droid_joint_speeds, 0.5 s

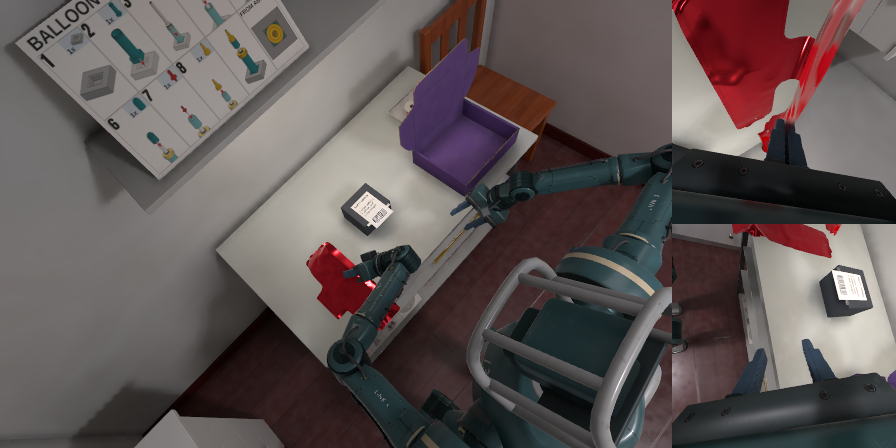R joints 61 87 -87 122 84 -29 -67, 410 -291 111, 46 45 -76, 85 0 52, 50. L joints 71 1 -99 76 25 -104 60, 554 44 102, 63 52 -57, 3 72 69, 2. Torso joints 382. Base. Camera 140 194 1247, 43 -19 -88, -70 -68 -20

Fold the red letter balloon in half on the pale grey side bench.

[0.00, 0.00, 0.00, 0.00, 0.00, 0.00, 0.00, 0.55, -0.08, -0.17, -0.13, -0.27, -0.02, 0.08, 0.02, 1.00, -0.001, 0.000, 0.000, 0.000]
